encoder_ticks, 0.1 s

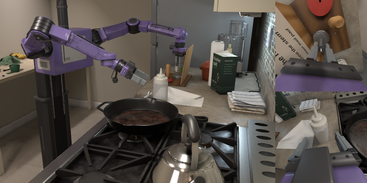R joints 121 27 47 103 20 34 -85, 654 -48 1060, 80 37 -47, 41 -91 -1, 92. L joints 121 51 36 54 -29 -95 86, 575 536 1020, 0 0 -100, -91 40 0, 24. Torso joints 779. Base. Camera 1352 -1196 1428, -52 80 -31, 84 54 0
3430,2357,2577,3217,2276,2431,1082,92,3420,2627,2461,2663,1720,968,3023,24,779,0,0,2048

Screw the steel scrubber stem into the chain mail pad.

3430,2355,2577,3214,2280,2429,1081,92,3381,2646,2538,2655,1681,941,2622,1,778,0,0,2048
